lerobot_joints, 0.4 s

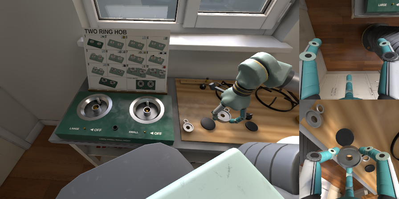R joints 118 104 -116 136 -133 117 -89, 242 -452 99, 0 0 -100, -12 -99 0, 56, tips 0 -36 147, 31 18 146, -32 19 147. L joints 124 64 -104 106 -117 129 -93, 419 369 286, 0 0 -100, 0 -100 0, 142, tips 0 82 147, 71 -41 147, -71 -41 147. Torso joints 308. Base. Head -25 49. Camera 93 -34 560, 60 -28 -75, -43 -90 0
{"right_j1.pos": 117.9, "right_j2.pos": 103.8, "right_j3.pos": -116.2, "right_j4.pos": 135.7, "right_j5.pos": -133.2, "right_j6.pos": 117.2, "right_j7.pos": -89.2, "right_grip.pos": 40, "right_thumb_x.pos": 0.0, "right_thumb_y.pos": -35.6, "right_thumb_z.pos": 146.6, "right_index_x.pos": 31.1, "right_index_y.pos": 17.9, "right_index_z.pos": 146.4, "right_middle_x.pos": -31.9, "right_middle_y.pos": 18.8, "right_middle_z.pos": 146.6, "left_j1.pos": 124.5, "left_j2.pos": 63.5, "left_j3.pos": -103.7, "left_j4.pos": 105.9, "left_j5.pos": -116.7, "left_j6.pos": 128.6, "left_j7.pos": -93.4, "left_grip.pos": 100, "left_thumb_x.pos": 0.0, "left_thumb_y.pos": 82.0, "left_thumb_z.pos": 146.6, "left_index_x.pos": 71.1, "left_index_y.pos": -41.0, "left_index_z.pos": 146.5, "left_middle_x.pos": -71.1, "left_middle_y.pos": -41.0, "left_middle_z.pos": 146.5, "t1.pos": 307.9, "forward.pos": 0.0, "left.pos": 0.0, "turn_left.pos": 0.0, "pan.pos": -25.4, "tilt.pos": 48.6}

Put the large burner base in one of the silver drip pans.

{"right_j1.pos": 114.0, "right_j2.pos": 74.1, "right_j3.pos": -120.5, "right_j4.pos": 134.1, "right_j5.pos": -119.8, "right_j6.pos": 96.2, "right_j7.pos": -64.0, "right_grip.pos": 29, "right_thumb_x.pos": 0.0, "right_thumb_y.pos": -24.0, "right_thumb_z.pos": 143.8, "right_index_x.pos": 17.3, "right_index_y.pos": 9.8, "right_index_z.pos": 142.2, "right_middle_x.pos": -17.0, "right_middle_y.pos": 9.8, "right_middle_z.pos": 141.6, "left_j1.pos": 124.6, "left_j2.pos": 63.7, "left_j3.pos": -103.6, "left_j4.pos": 106.1, "left_j5.pos": -116.7, "left_j6.pos": 128.6, "left_j7.pos": -93.4, "left_grip.pos": 100, "left_thumb_x.pos": 0.0, "left_thumb_y.pos": 82.0, "left_thumb_z.pos": 146.6, "left_index_x.pos": 71.1, "left_index_y.pos": -41.0, "left_index_z.pos": 146.5, "left_middle_x.pos": -71.1, "left_middle_y.pos": -41.0, "left_middle_z.pos": 146.5, "t1.pos": 307.8, "forward.pos": 0.1, "left.pos": 0.1, "turn_left.pos": 0.0, "pan.pos": -25.4, "tilt.pos": 48.6}
